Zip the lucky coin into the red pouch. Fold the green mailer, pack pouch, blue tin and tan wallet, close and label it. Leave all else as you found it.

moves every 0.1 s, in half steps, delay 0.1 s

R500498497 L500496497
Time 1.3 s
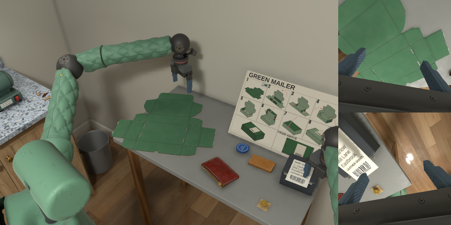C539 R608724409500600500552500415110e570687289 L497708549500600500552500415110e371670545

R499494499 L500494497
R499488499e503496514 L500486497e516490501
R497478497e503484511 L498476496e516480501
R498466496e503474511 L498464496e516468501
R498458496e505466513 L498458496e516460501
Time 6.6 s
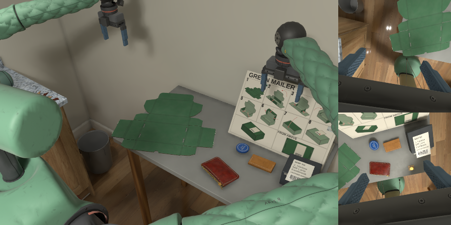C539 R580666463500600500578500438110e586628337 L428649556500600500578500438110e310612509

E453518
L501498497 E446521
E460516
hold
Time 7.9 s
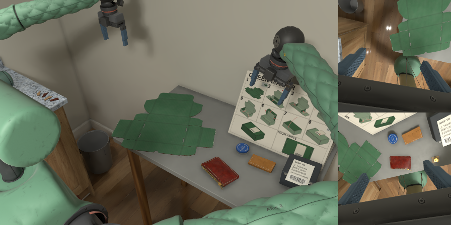C539 R564667472473594520554532422110e588637335 L428649556500600500579500438110e311612509

R401462543519564580500e508560488
R412452538510562582500e505556488
R428440536505560584500e504548489
R443436531500558588500e504550489
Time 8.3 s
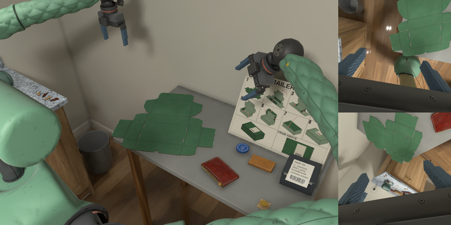C539 R547660480445570545498553415110e589644331 L428650556500600500578500438110e310612509

R460426527496554589500
R478430523490550589500
R492434519487548591500
R507434518484546591500
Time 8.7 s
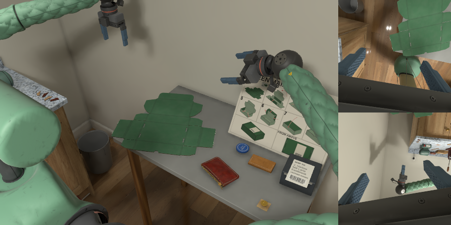C539 R539645487434529569435521427110e590653325 L428649556500600500579500438110e311612509

R520442515481544591500e502520483
R529450513482540585500e502508483
R521472503489524553500
R510486500498510523500
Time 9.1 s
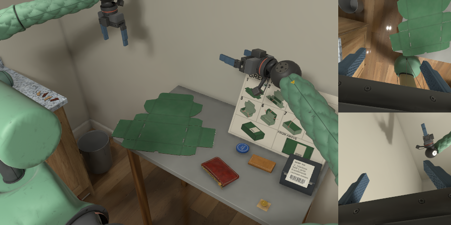C539 R544636490445505583420472448110e590654319 L428649556500600500579500438110e311612509

R500496497501502504500
hold
R504492499499502506500 L506502492
R522468508495512535500 L549528468504500505500e554488518
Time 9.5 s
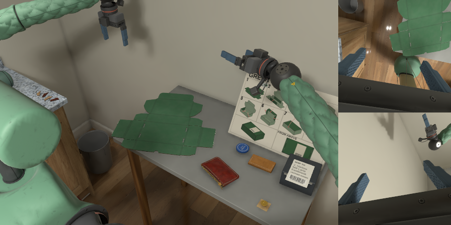C539 R544635490446503584420469449110e590655319 L428650556500600500579500438110e311612509

R544446518490524570500 L595556440509500511500e595478528
R563446520487530588500 L620576425509502514500e616480531
R575460519485530592500 L620584422506502511500e622490529
R578468516485530592500 L615592416505502506500e622498526
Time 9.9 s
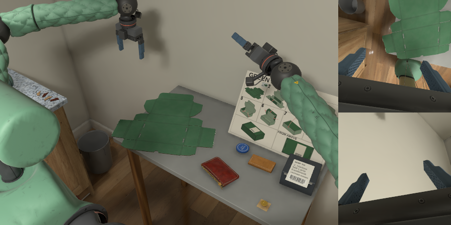C539 R554626494463487592438429465110e590655319 L448663544493600505578509438110e324609513

R575480513485530592500 L605588411505502503500e620506523
R576494507485530592500 L599586403e617512520
R577506502487530591500 L595586399502502499500e618520517
R578526498485532592500 L593590390499502496500e618526514
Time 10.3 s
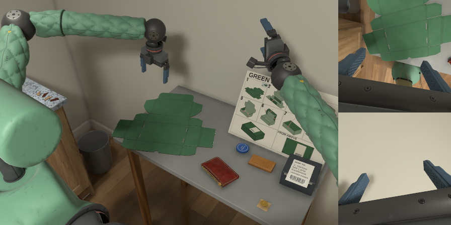C539 R571624497495483598493402483110e590654319 L470682525490599508577513437110e347608517

R573546492484532591500 L588586386498500494500e611528510
R561574473482534592500 L582582379495500491500e609534506
R547600453481534591500 L575578371494500489500e602540504
R533620436480536589500 L570572362491498489500e602544501
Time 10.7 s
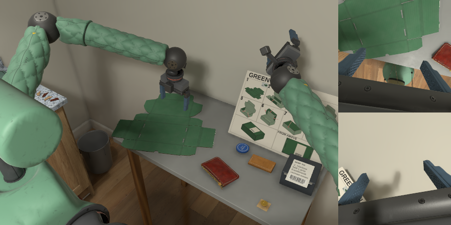C539 R587640492526505596559420488110e590659315 L491703498494600505577508437110e374614519

R523630427477540589500 L563566365490496488500e597544498
R506634420475540583500 L536538418492496491500
R495638411471542581500e497522474 L510512471
R478638401468546578500e497516474
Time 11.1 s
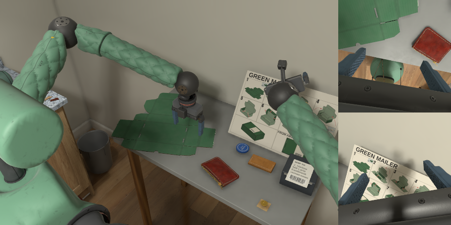C539 R591665477538537585589460478110e590663309 L500713479499600501579501438110e386618518

R467636387464550576500e497510471
R455626379462550570500e497512471
R446620365458552566500e496512470
R437608357455552558500e496510473
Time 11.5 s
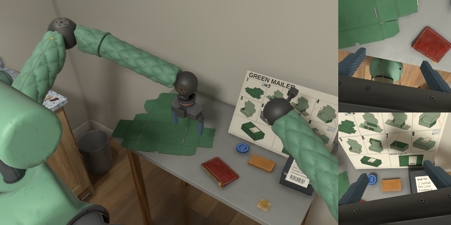C539 R584693453533575557586500449110e589666299 L500712479500600500579500438110e386619518

R429594351451552553500e496506470
R421574347448550548500
R422554355448546540500
R448530408465528524500
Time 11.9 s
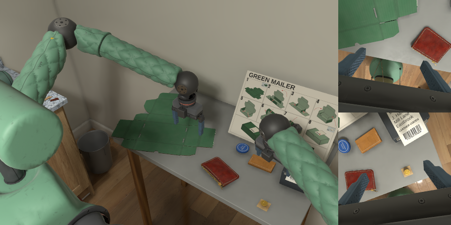C539 R567713418513598513556503418110e587667288 L500712479500600500579500438110e385619518

R478508464485510510500
R495500497
hold
hold
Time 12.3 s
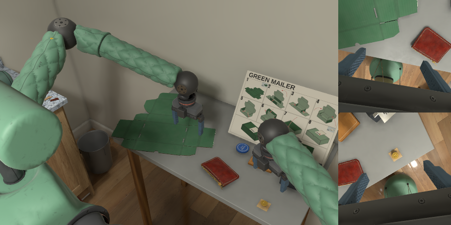C539 R565715414509599506553500415110e587667288 L500712479500600500579500438110e386619518

hold
R496494498 L495494497
R494492499 L493494498
hold
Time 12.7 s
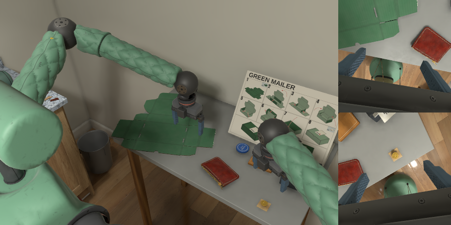C539 R565714414509599506553500415110e587667288 L500712479500600500578500438110e385619518

hold
L497496500
hold
hold
Le503538510
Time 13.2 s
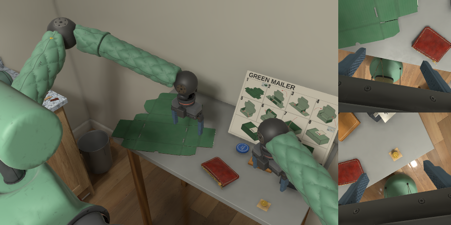C539 R565714414509599506553500415110e587667288 L500712479500600500579500438110e385619518

Le501568517
Le500580518
L497500500e501578514
Le502574512
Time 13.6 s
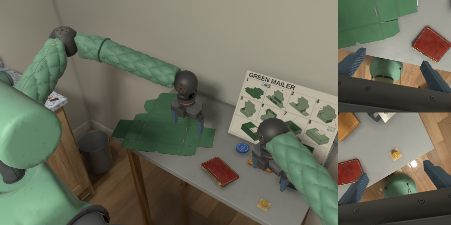C539 R564714414509599506553500415110e587667288 L500712479500600500578500438110e383628521

Le505578509
Le502580509
Le502576506
Re502506512 Le505574503
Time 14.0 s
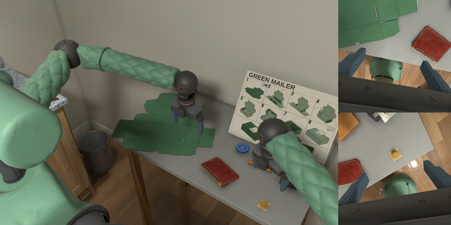C539 R565714414509599506553500415110e587667288 L500712479500600500579500438110e382643523

Re502506512 Le507578499
Le509578498
Le507578496
Le511574494
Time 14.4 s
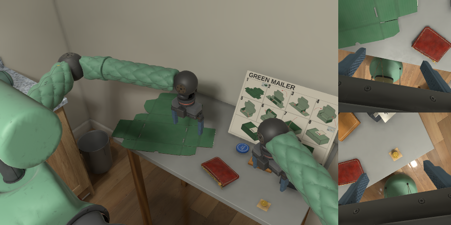C539 R565714414509599506553500415110e587667288 L500712479500600500579500438110e382662524

Le512562493
hold
L497498500
hold
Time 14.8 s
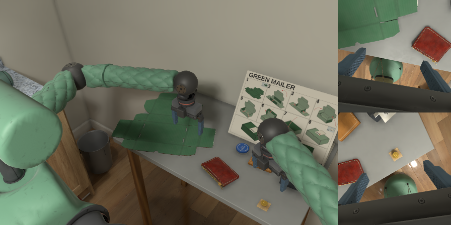C539 R565714414509599506553500415110e587667288 L500712479500600500579500438110e382669523

hold
R490536498502500496460 L541518490487512513482
R485578494505500491460 L583540478476522527500
R489602493507500489460 L607554469470528533500e658526453
R495600497505500491460e497532503 L601556469470528533500e653502447
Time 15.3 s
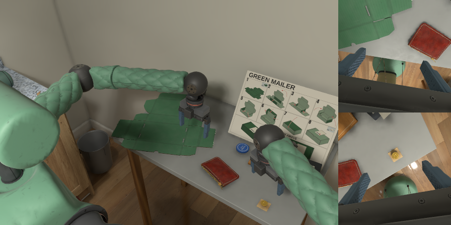C539 R563722413512599507553500415094e587670286 L508716477490599492573502432107e394672520

R493596498505500493468e496532508 L586560463470526533500e648486441
R492588499505500493500e496534508 L571570454471526531500e646482432
R494554499 L552580447478520523500e623502433
R494516499 L537582444486512514500e594532438
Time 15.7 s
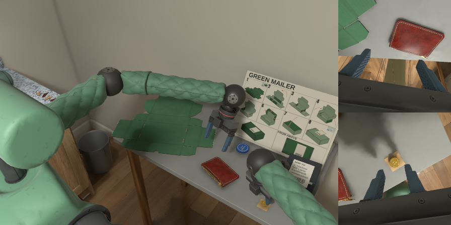C539 R563745413518598511553500415040e585677286 L529732468460588474556501417092e429670506

L518556462492506506500
L504520486498502501500
hold
hold
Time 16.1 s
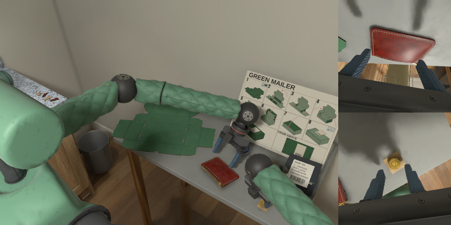C539 R562746413518598511553500415040e585677286 L533742462455585472553500415092e435673501

hold
hold
R500498500
L498498501
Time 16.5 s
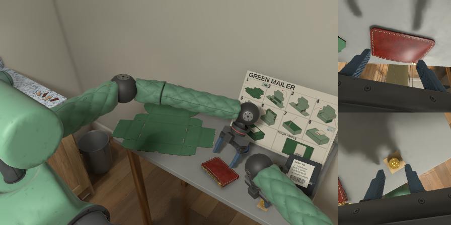C539 R562746413518598511553500415040e585677286 L533742461455585472553500415092e435673501

hold
R497496500
hold
hold
R497508500500498500500
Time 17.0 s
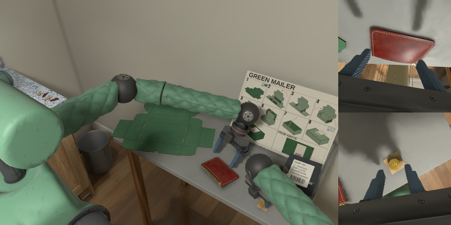C539 R563746413518598511553500415040e585677286 L533742462455585472553500415092e435673501

R497520500500496500500
R497528500500494500500
R497526500
R497514500500498500500
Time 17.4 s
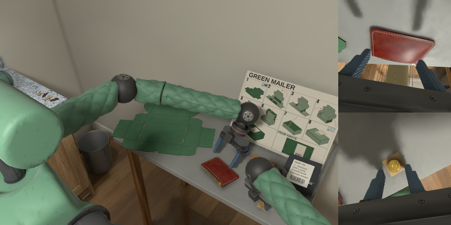C539 R563752413517598512555500417040e585679286 L533742462455585472553500415092e435673501

hold
hold
R497496500500500500479
hold
hold
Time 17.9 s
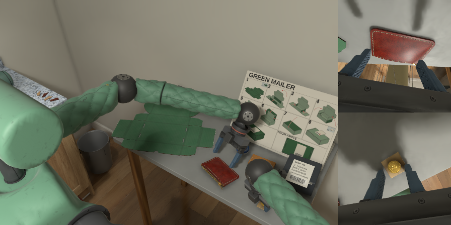C539 R563752413517598512556500417037e585679286 L533742462455585472553500415092e435673501

hold
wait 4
R496496501
hold
hold
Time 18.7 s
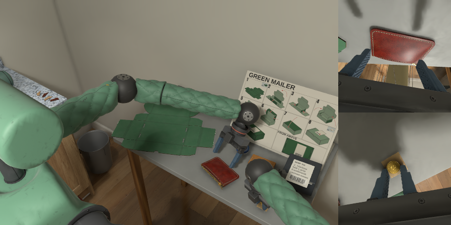C539 R563752413517598511556500417023e585679287 L533742462455585472553500415092e435673501

hold
R481472508 L497506500
R461452522 L497516500500498500500
R438460538 L494522499500496500500
R426484545e508520579 L496520501500496500500
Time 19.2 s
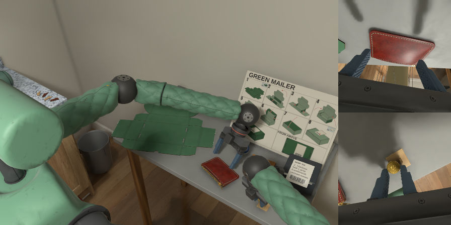C539 R559748415517598512556500417023e586679289 L534744462455585472553500415092e435675501

R418498549e505526589 L497512500
R418500552e502528591
R418500549
R420498548
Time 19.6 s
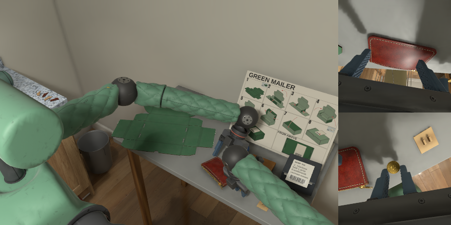C539 R543746425517598511556500417023e587683306 L533747462455585471555500416092e435677501

R417498547
R420498548e488526595
R418500549e485526595
R423504551e482526592
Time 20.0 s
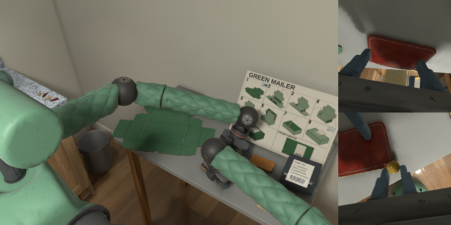C539 R525747437517598511556500417023e585690329 L533747462455585471555500416092e435676501

R442520545
R462534539
R482528522
hold
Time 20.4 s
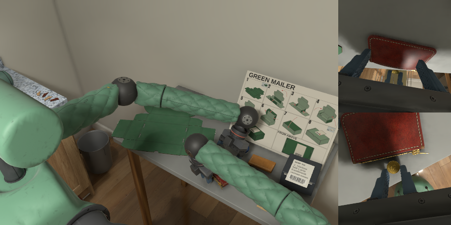C539 R515751445517598511555500417023e582695340 L533747462455585471555500416092e435676501

hold
hold
hold
hold
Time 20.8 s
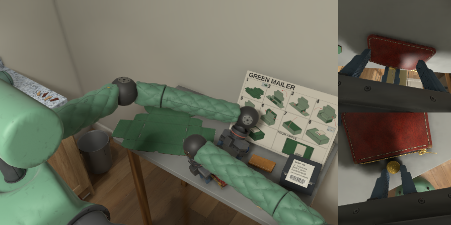C539 R514752446517598512556500417023e581696341 L533747462455585471555500416092e435676501

R497498500 L496498501
hold
hold
hold
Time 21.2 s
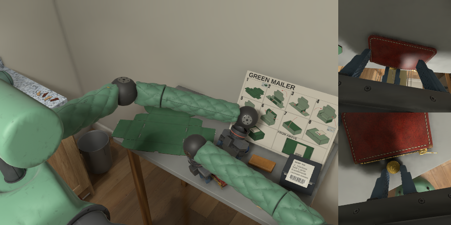C539 R514753446517598512556500417023e581696341 L533747462455585471555500416092e435677501

R503498503 L496504498502498499500
R508498506 L496510498
R511496507 L496510498
R509496505
R508496506
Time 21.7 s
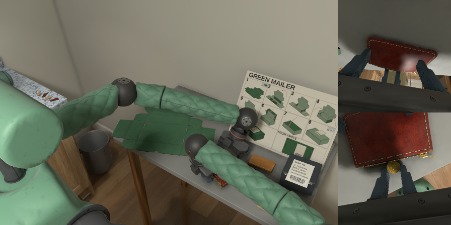C539 R516753447517598511556500417023e582695340 L533749462456585471555500417092e434678501

R508496506
R504496505
hold
hold
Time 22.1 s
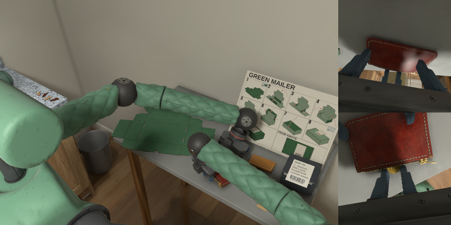C539 R518753449517598511556500417023e582695340 L533749462456585471555500417092e434678501

R497498500
hold
L498504501
L498510501
L499514498
L499512498
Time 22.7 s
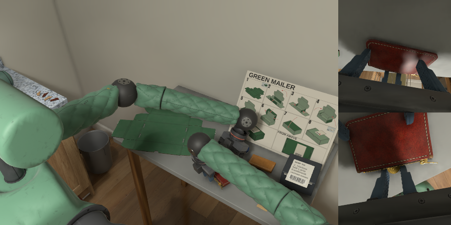C539 R518753449517598512556500417023e582695340 L533751462456585471556500417092e435679500

L497508500
L497508500500500500500
R497500500
R497502500500500500511
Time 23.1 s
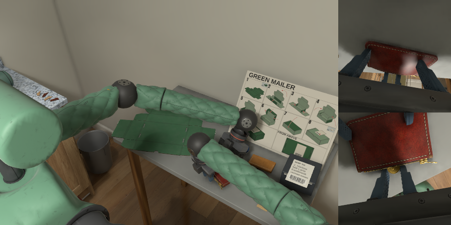C539 R518753449517598512556500417023e582695340 L533751462456585470555500417092e435679500

hold
hold
hold
hold
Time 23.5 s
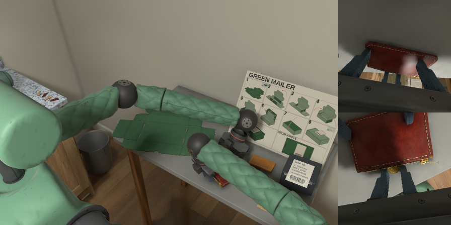C539 R518753449517598512556500417023e582695340 L533751462456585470555500417092e435679500

hold
hold
hold
R496496498
R483496488
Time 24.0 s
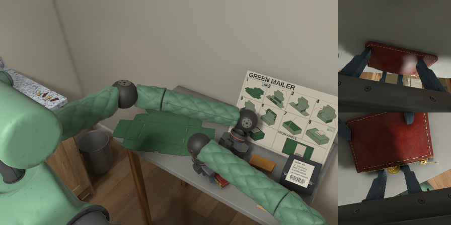C539 R518753449517598512556500417034e582695340 L533751462456585470555500417092e435679500

R469496481500500500466
R475498485
hold
hold
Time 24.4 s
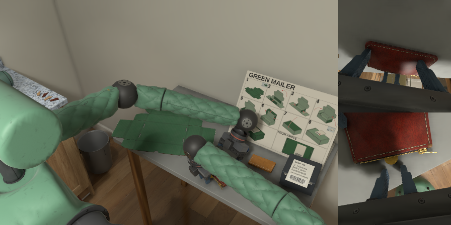C539 R514753446517598512556500417003e581697340 L533751462456585470555500417092e435679500

hold
R503496503
R509496508
R513498510e501492504
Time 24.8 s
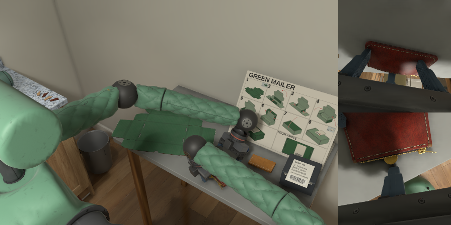C539 R515753446517598512556500417000e581696340 L533751462456585470555500417092e435679500

R513498510
R513498510 L496508498
R513498510
hold
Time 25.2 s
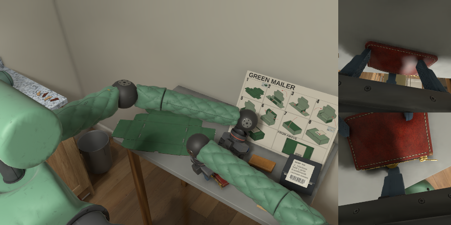C539 R517753448517598512556500417000e582695340 L533751462456585470555500417092e435679500

R500494500500496497540
R489480486500478497540
R482466468500458500540
R498468453500446500540
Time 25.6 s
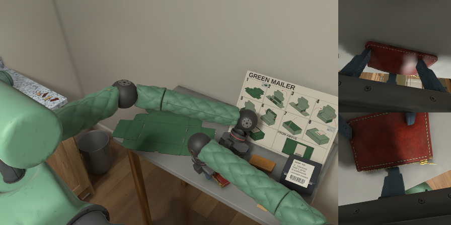C539 R517751447516598513564500423000e583692337 L533751462456585470555500417092e435679500

R524478447500444500540
R541486446500444500532e519460412
R540488451500448500500
R524490470500468500500
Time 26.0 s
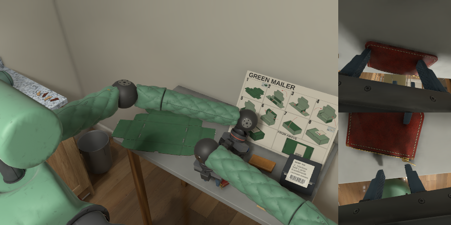C539 R522747437510598518587500451042e586686324 L533751462456585471555500417092e435679500

hold
R498498501500498500500
hold
hold
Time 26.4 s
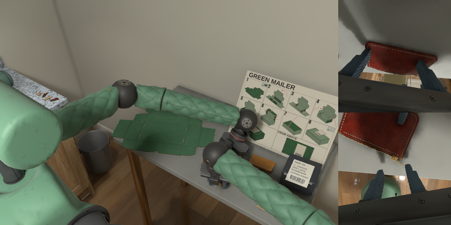C539 R525746434507598520593500464042e587683317 L533751462456585470555500417092e435679500

R496510498 L496510498
R496522498500502500500 L496514498
R497530500 L496516498
R497528500500502500500 L496520498e514510489
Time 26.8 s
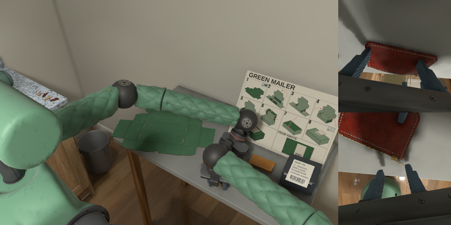C539 R525750433508598520593500463042e587686317 L533751462456585470555500417092e435680500

R497516500
R498504501
hold
R498498501499500498460
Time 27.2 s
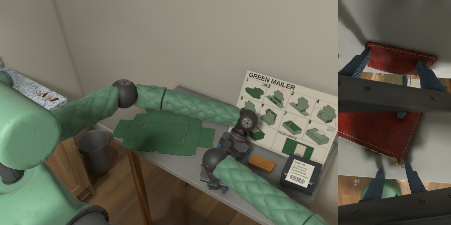C539 R525753433508598520593500463042e586687317 L533751462456584470555500417092e436679500

R497498500499500498460
R497496500500500500460
R497496500500500500468
hold
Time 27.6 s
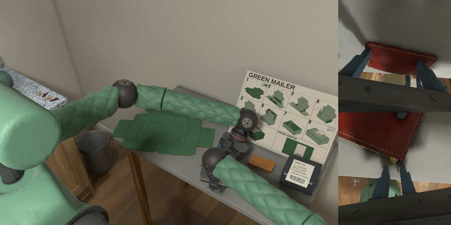C539 R525753433508598519593500463010e586687317 L533751462455584470555500417092e436679500

R497498500
hold
hold
R491498505500520500500
R486498511500540500500
